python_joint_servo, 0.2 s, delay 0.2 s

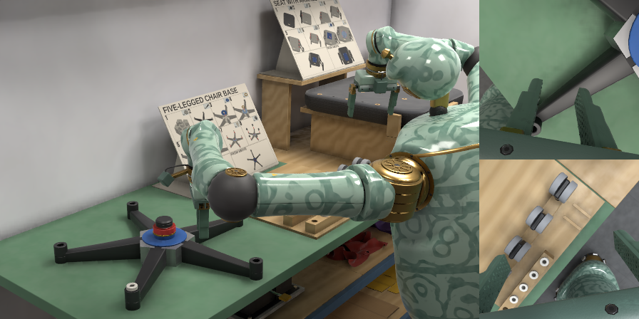R joints 156 62 -113 115 148 -123 132, 477 -329 274, 18 -15 -97, -64 -77 0, 110. L joints 116 61 -95 104 131 -112 -52, 530 329 123, 1 0 -100, 75 -66 1, 36. Torso joints 176. Base. Camera -402 1343 758, 60 -73 -32, -77 -63 0
right.servo_j([2.722, 1.074, -1.981, 2.010, 2.589, -2.154, 2.299])
right.gripper.move(0.110)
left.servo_j([2.030, 1.071, -1.663, 1.813, 2.289, -1.946, -0.915])
left.gripper.move(0.036)
torso.move(0.176)
base.move(0.000, 0.000, 0.000)

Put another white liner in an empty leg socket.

right.servo_j([2.718, 1.075, -1.980, 2.010, 2.585, -2.151, 2.297])
left.servo_j([2.066, 0.843, -1.708, 1.911, 2.299, -1.862, -0.624])
